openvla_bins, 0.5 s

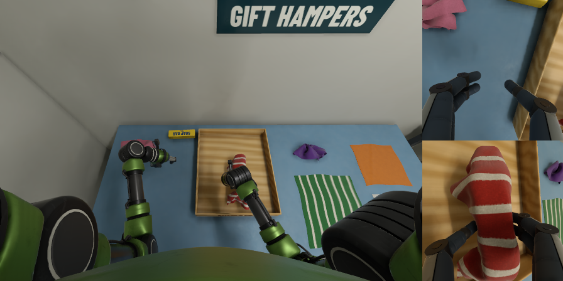R 144 191 907, 44 15 88, 88 -23 -41, 46, tips 0 -32 145, 12 30 146, -12 32 146. L -229 112 881, 1 34 94, 99 -12 4, 40, tips 0 29 146, 12 -28 147, -12 -28 147. Base. Head 0 60. Camera 993, 0 -50 -87

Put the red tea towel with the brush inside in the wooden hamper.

122 139 146 128 128 128 62 128 128 128 128 128 128 128 128 128 128 128 128 128 128 128 82 128 128 128 128 128 128 128 128 128 128 128 128 128 128
